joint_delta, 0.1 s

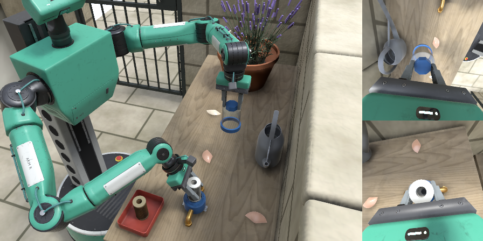R joints 59 30 -64 103 -140 79 46, 677 -89 101, 56 16 -81, 27 -96 0, 44. L joints 96 33 -80 83 92 -104 153, 663 189 280, 1 1 -100, -98 -21 -1, 44. Torso joints 546. Camera 1003 -616 974, -43 61 -66, 84 54 -5

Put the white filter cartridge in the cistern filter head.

R488499493489487484498490 L500499500497500500498490
